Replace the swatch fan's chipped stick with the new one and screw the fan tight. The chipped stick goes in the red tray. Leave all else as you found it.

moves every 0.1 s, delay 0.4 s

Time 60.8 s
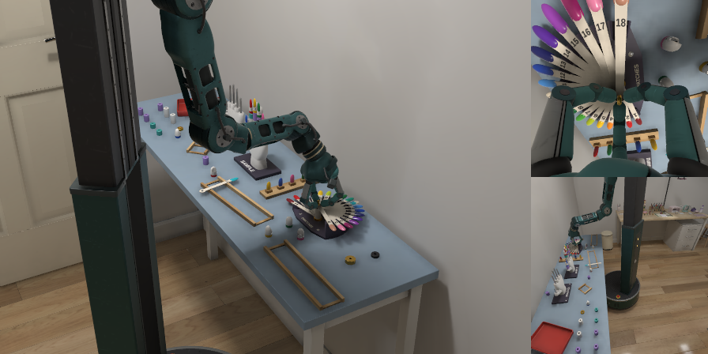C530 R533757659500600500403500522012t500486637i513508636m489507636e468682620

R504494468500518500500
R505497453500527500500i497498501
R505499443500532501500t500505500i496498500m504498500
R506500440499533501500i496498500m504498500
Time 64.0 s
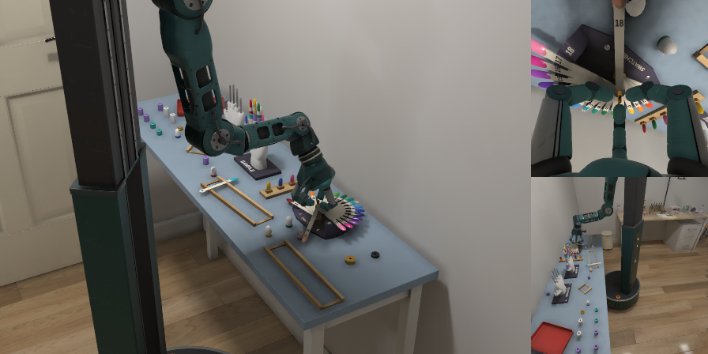C530 R533757659511596525438487577020t500482637i516509636m484509637e466682618

R500501500
Rt500503500i498499500m502499500
Rt500505500i496498500m504497500
hold
Rt500504501i496498500m504497500
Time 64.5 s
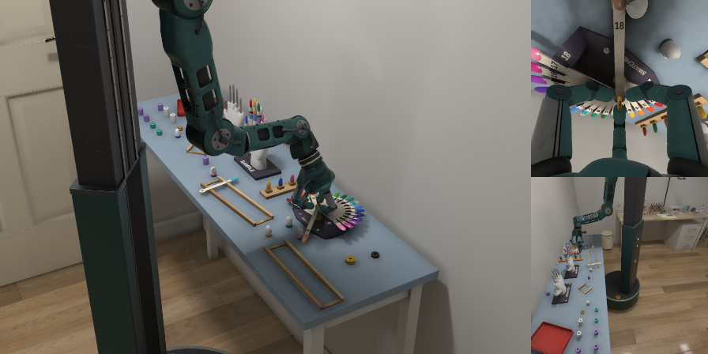C530 R533759659511596525438487577020t500482636i516509636m484509637e467682618

Rt500499500i499500499m501500499
Rt500500499i498499498m501499498
hold
hold
Rm501500500
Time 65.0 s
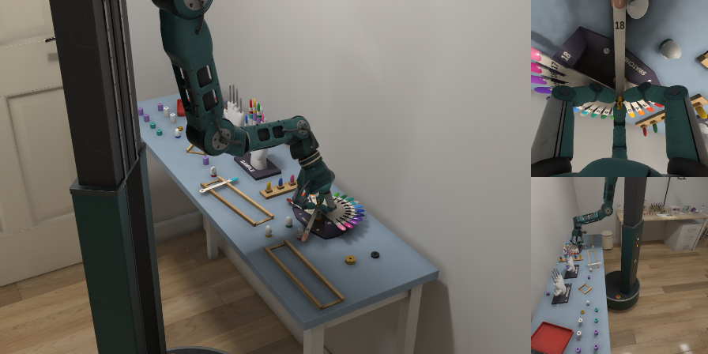C530 R533759659511596525438487577013t500486636i514508637m487507637e467682618

hold
hold
R500500500498499501500
R500499501494498503500
